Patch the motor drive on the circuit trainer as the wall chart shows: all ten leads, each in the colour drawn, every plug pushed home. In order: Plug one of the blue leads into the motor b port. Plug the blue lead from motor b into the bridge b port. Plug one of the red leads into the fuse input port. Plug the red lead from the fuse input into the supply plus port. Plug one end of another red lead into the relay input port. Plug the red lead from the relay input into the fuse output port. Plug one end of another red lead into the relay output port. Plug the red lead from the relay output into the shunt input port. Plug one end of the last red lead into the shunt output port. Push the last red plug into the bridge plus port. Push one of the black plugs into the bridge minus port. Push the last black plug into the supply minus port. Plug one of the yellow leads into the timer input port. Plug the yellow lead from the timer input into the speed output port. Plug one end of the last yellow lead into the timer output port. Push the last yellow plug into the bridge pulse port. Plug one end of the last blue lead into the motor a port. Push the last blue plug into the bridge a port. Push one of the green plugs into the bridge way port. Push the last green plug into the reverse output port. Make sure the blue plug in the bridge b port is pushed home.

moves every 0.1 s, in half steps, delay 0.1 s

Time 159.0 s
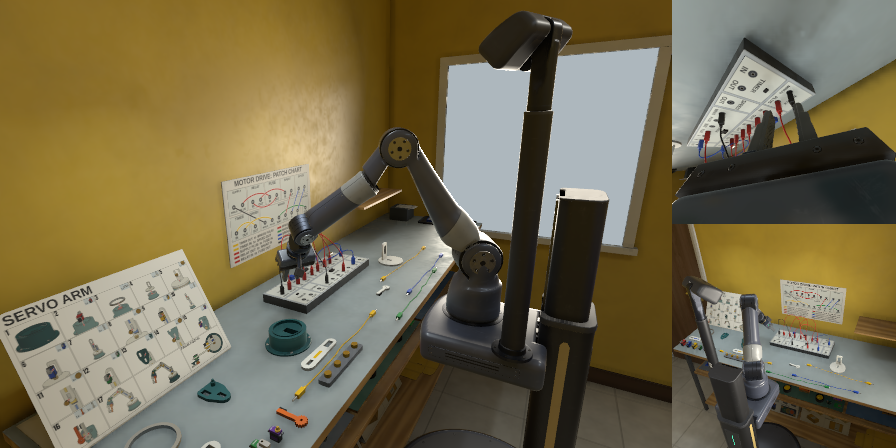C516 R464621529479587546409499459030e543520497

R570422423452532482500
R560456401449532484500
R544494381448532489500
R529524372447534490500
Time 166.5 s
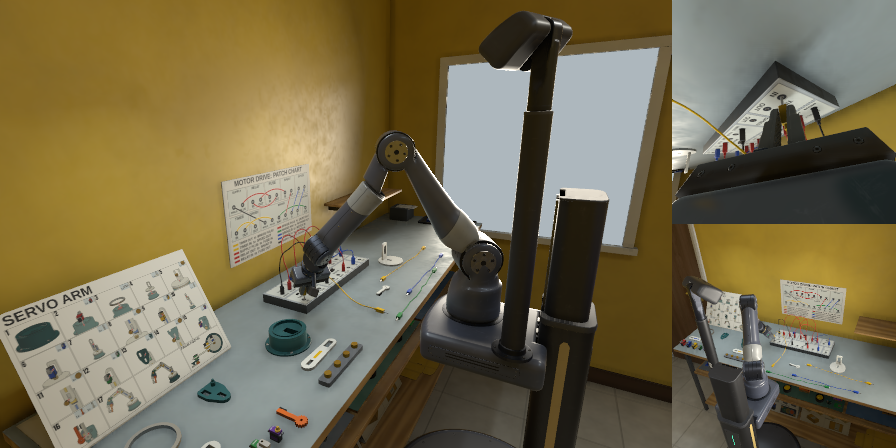C516 R471639532475580555409500458011e536525496

R500502504
R502502501
R503504499
R503508499
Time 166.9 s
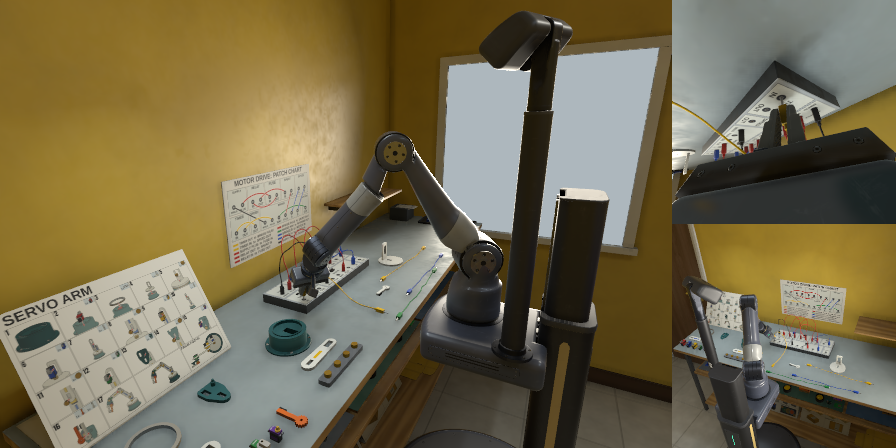C516 R470639532475580555409500458011e535525496

R503510499
R503514499500500500500
R503516499
R503514499
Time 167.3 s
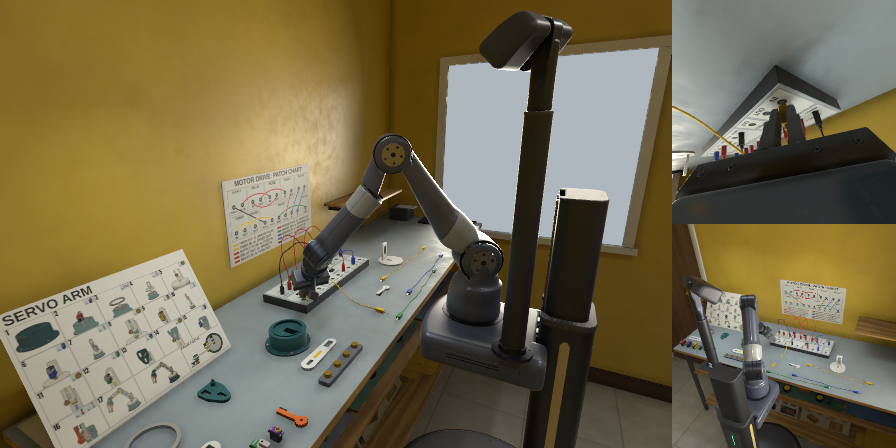C516 R470641532475579555409500458011e534526496

R503516499
R503520499
R502522501
R502500501500500500500
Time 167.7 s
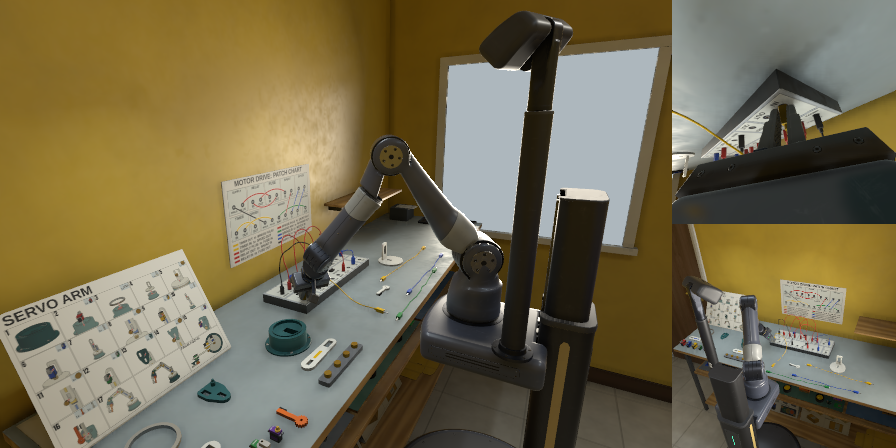C516 R470643532474579556409500458011e532527496

R502500501498500499500
hold
hold
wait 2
R502500501499500502510
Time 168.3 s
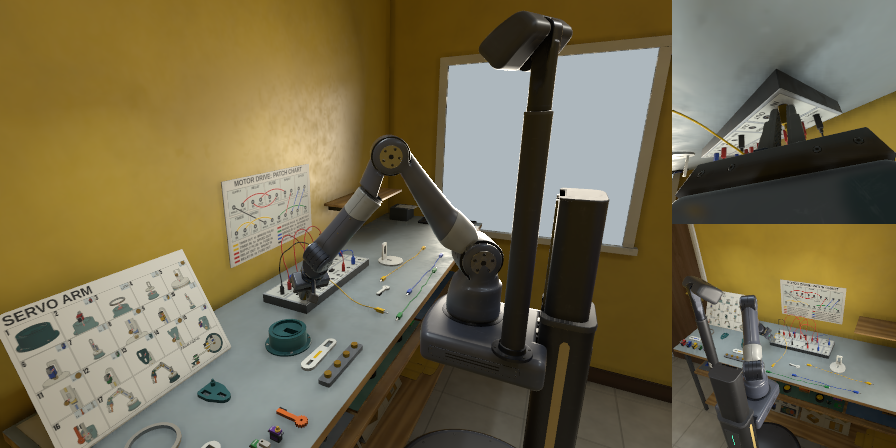C516 R470643532475579556409501458011e533527496

R503500499497500501506
hold
hold
R502498501500500500513
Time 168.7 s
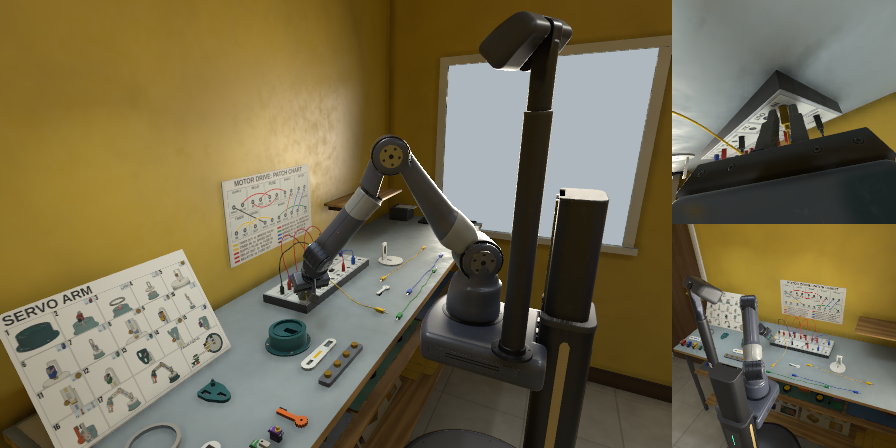C516 R470643532475580555409500458017e533527496

R506490494495498497500
R511478483487496494500
R517466477480494490500
R522464473475492487500
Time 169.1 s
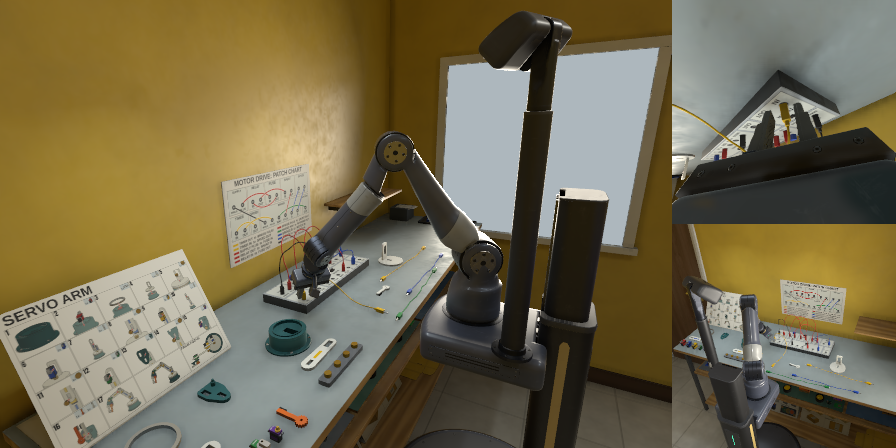C516 R472639529477585547410500456030e538523497

R528460470467490484500
R539456468462488478500
R556466474455484474500
R577486487453482470500
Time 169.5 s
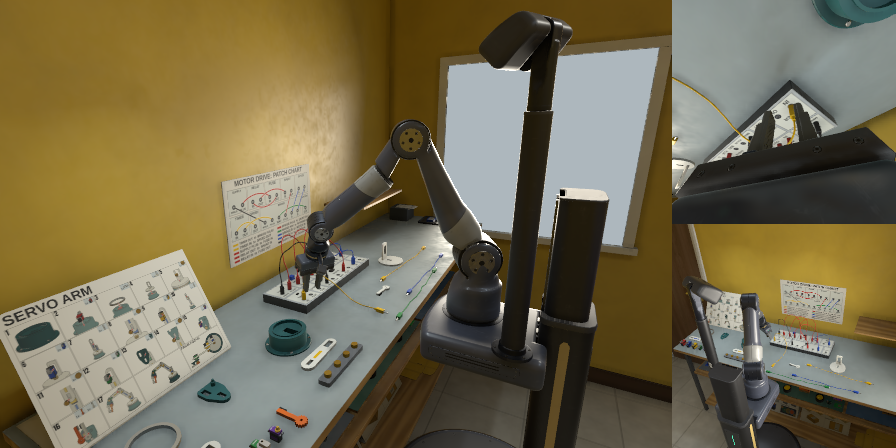C516 R481631522488597520415501447030e548517500

R587504501450482466500
R591514510450482464500
R593518514451482462500
R593518514453484461500
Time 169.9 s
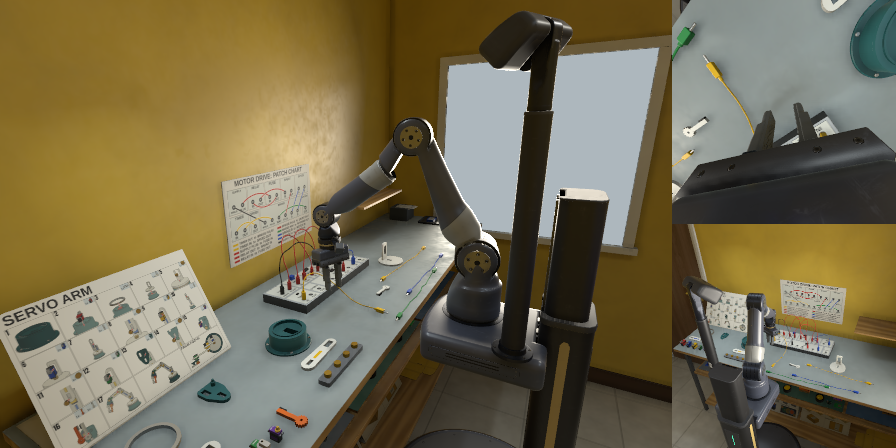C516 R500633523513598484423500436030e549518510

R595518515455484460500
R595518515456482458500
R587522512460482458500
R576530507466484460500
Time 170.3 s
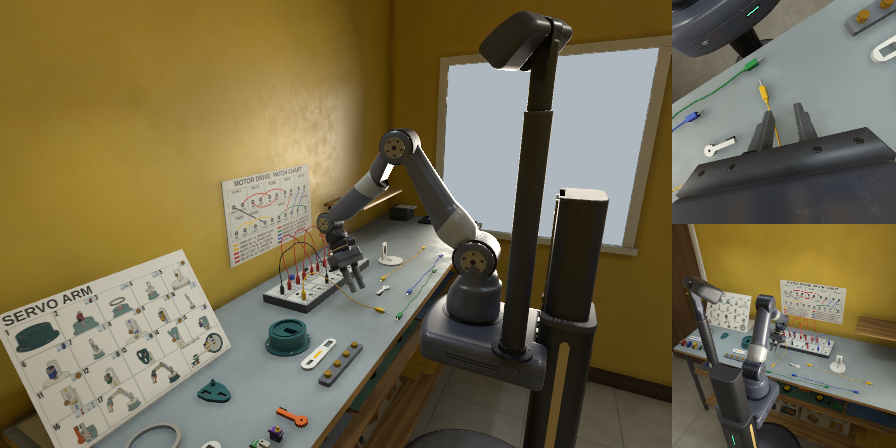C516 R519637526544579458432499427030e541527523

R559534500474488467500
R539536494480490476500
R522526495490494486500
R511510497497498493500
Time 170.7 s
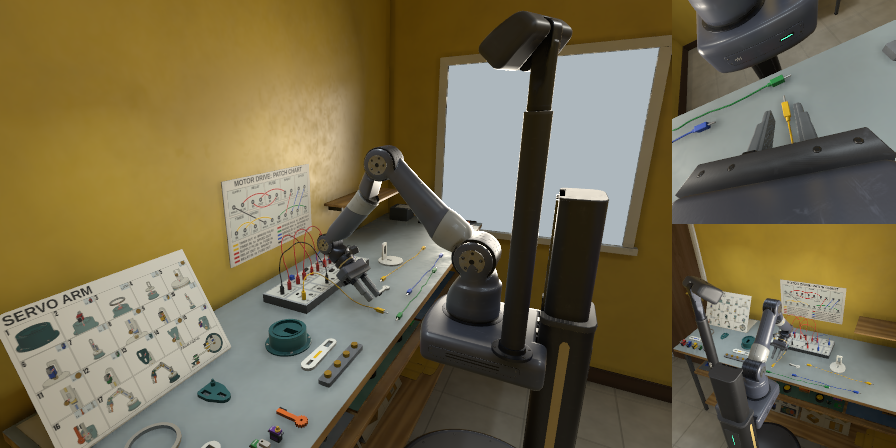C516 R528643525560563451437499422030e533536529

hold
hold
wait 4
R506512494500502500500
R511524490500506500500
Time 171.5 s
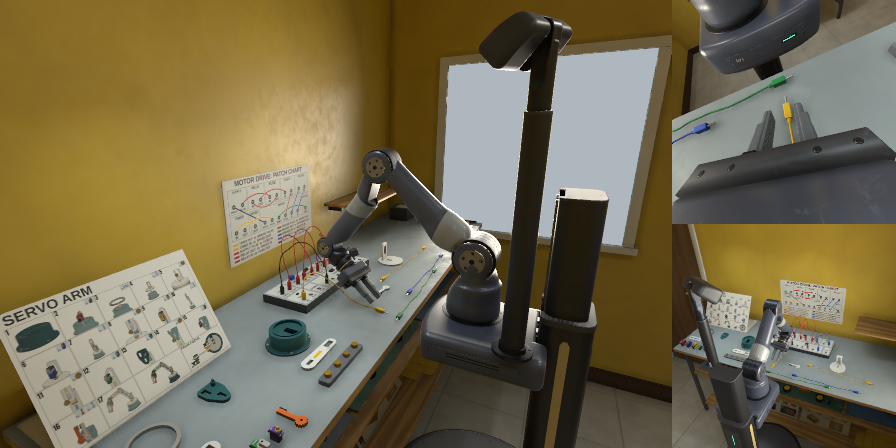C516 R528644525561562451437500422030e532539530

R515526488502506501500
R516524489502504501500
R513520491
R508514495500502500500
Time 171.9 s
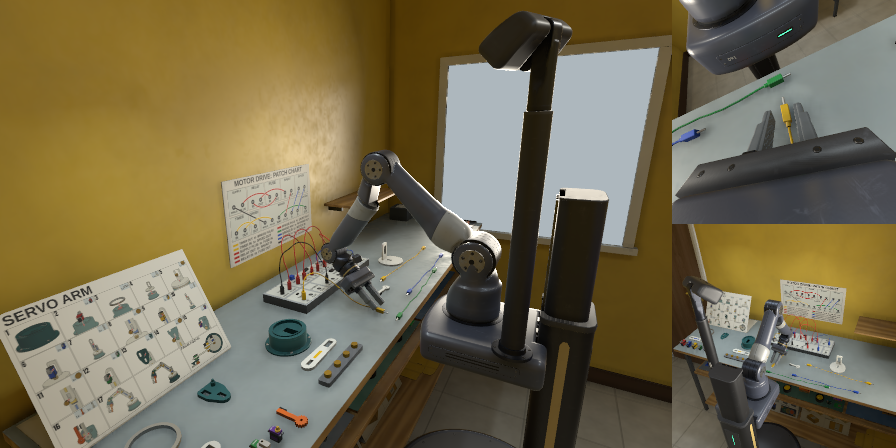C516 R531650523560562449435500424030e531541531

R505508496
R501506498499500502470
hold
R501504498
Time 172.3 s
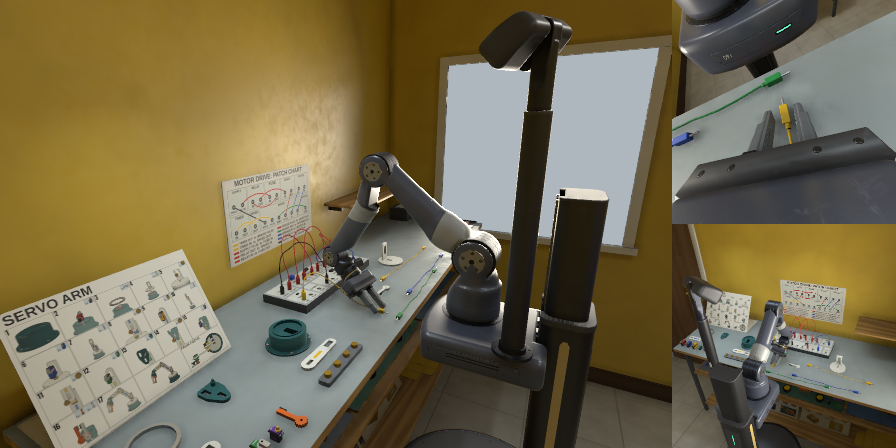C516 R532651522559562448435500424024e530541531

hold
hold
R501504498
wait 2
R498482499508496510500
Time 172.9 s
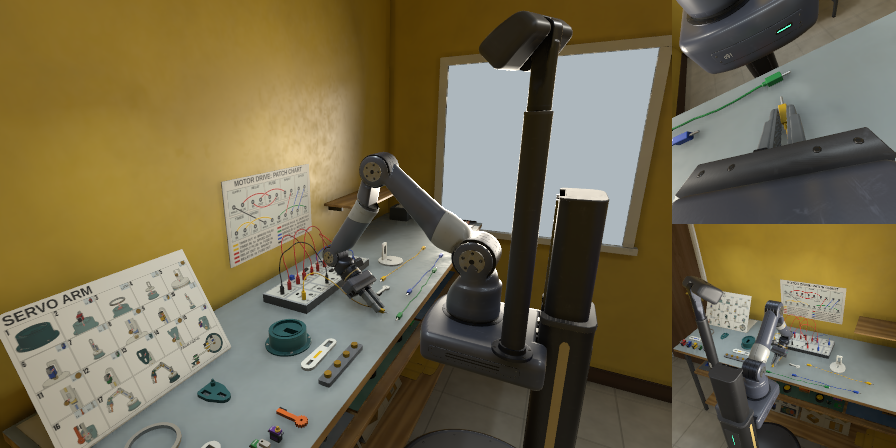C516 R532651522560561448435500424011e530541531

R494460501514490518500
R486448510521484527500
R474450522526480533500
R459458531528478539500
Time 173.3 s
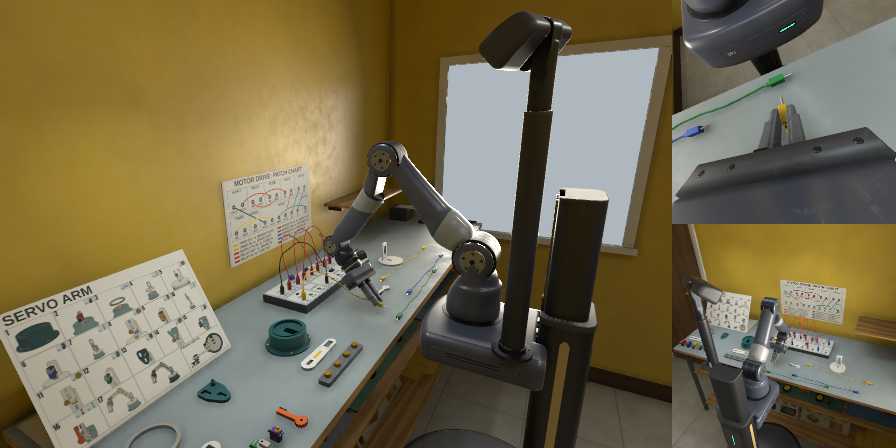C516 R529643524552576462442500419011e540527522

R448466538526476545500
R443474542525476547500
R442480544524476548500
R441482545523476550500
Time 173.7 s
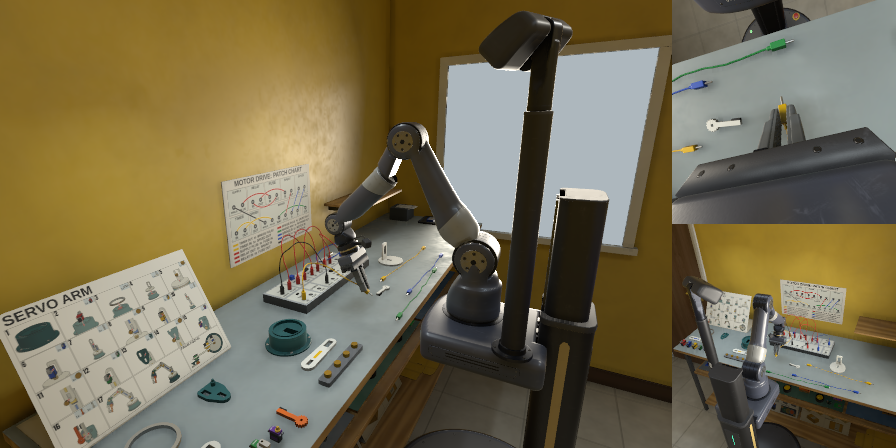C516 R519637531532593484455500411011e549519515

R442482544520476551500
R439484544517474551500
R440486543515476552500
R442486539510476551500
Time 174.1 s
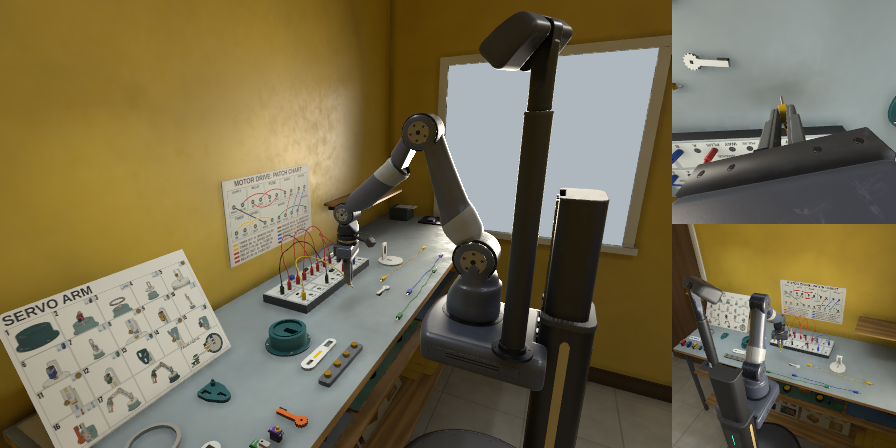C516 R503633542490599503476500403011e559513512

R449488536508478548500
R456494529506482539500
R462500523503486533500
R469508516502488527500
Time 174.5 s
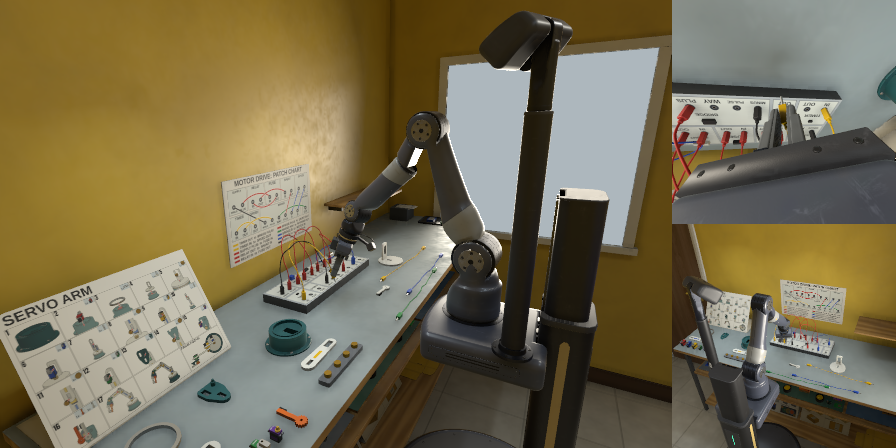C516 R494631549461592504490500401011e561513515

R474512512501490524500
R477514507501490522500
R478514505501492517500
R482514503501494513500
